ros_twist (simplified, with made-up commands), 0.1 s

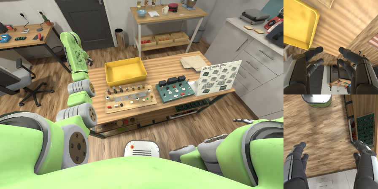R 217 -589 1046, 0 -1 -100, 100 3 0, 126, tips 18 -74 147, 18 74 147, -18 74 147, -18 -74 147. L 684 489 1094, 25 23 -94, -68 73 -1, 40, tips 18 28 147, 18 -28 146, -18 -28 146, -18 28 146. Base. Camera 101 11 1632, 52 2 -86, 4 -100 1

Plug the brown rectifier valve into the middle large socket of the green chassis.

right_twist: {linear: {x: 0.000, y: -0.008, z: -0.005}, angular: {x: 0.00, y: 0.00, z: 0.00}}
right_gripper: {position: 0.126}
right_thumb: {thumb_x: 0.000, thumb_y: 0.000, thumb_z: 0.000}
right_index: {index_x: 0.000, index_y: 0.000, index_z: 0.000}
right_middle: {middle_x: 0.000, middle_y: 0.000, middle_z: 0.000}
right_ring: {ring_x: 0.000, ring_y: 0.000, ring_z: 0.000}
left_twist: {linear: {x: -0.001, y: -0.008, z: 0.004}, angular: {x: 0.00, y: 0.00, z: 0.00}}
left_gripper: {position: 0.040}
left_thumb: {thumb_x: 0.000, thumb_y: 0.000, thumb_z: 0.000}
left_index: {index_x: 0.000, index_y: 0.000, index_z: 0.000}
left_middle: {middle_x: 0.000, middle_y: 0.000, middle_z: 0.000}
left_ring: {ring_x: 0.000, ring_y: 0.000, ring_z: 0.000}
cmd_vel: {linear: {x: 0.040, y: -0.215}, angular: {z: 0.22}}
